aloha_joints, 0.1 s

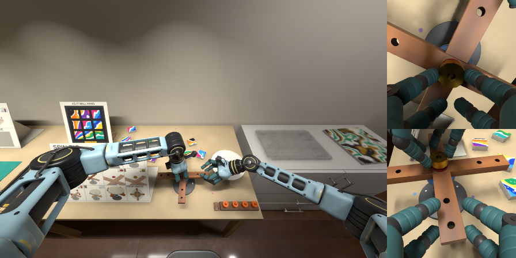R joints 39 50 -69 98 -73 37 -157, 448 -57 113, 13 81 -57, 99 -15 0, 22, tips 19 -19 131, 19 19 131, -19 22 132, -19 -21 132. L joints 70 29 -90 98 -110 83 -82, 436 68 124, 1 0 -100, -89 -45 -1, 25, tips 19 20 131, 19 -21 131, -19 -12 129, -19 11 129. Torso joints 792. Base. Head 0 43. Camera 136 0 698, 73 0 -68, 0 -100 0
[1.214, 0.498, -1.573, 1.712, -1.916, 1.448, -1.433, 0.22, 0.019, 0.020, 0.131, 0.019, -0.021, 0.131, -0.019, -0.012, 0.129, -0.019, 0.011, 0.129, 0.677, 0.869, -1.201, 1.705, -1.278, 0.644, -2.733, 0.20, 0.019, -0.019, 0.131, 0.019, 0.019, 0.131, -0.019, 0.022, 0.132, -0.019, -0.021, 0.132, 0.792, 0.000, 0.000, 0.000, 0.001, 0.750]

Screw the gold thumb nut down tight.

[1.263, 0.478, -1.623, 1.658, -1.870, 1.415, -2.060, 0.08, 0.019, 0.017, 0.131, 0.018, -0.015, 0.130, -0.019, -0.016, 0.129, -0.019, 0.014, 0.129, 0.680, 0.863, -1.199, 1.696, -1.272, 0.655, -2.741, 0.20, 0.019, -0.019, 0.131, 0.019, 0.019, 0.131, -0.019, 0.016, 0.131, -0.019, -0.017, 0.131, 0.792, 0.000, 0.000, 0.000, 0.000, 0.751]
